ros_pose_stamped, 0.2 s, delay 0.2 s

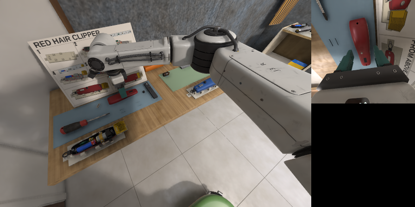R 921 143 894, 0 0 -100, 100 3 0, 61. Base. Head -28 54. Camera 507 161 1305, 51 -27 -81, -47 -88 0
pose: {position: {x: 0.9210, y: 0.1435, z: 0.8937}, orientation: {x: -0.697, y: -0.717, z: 0.002, w: 0.001}}
gripper: {position: 0.0606}
base: {forward: 0.0000, left: 0.0000, turn_left: 0.000}
head: {pan: -0.488, tilt: 0.950}

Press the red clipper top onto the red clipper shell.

pose: {position: {x: 0.9199, y: 0.1450, z: 0.8751}, orientation: {x: -0.697, y: -0.717, z: 0.002, w: 0.001}}
base: {forward: -0.0001, left: 0.0002, turn_left: 0.000}
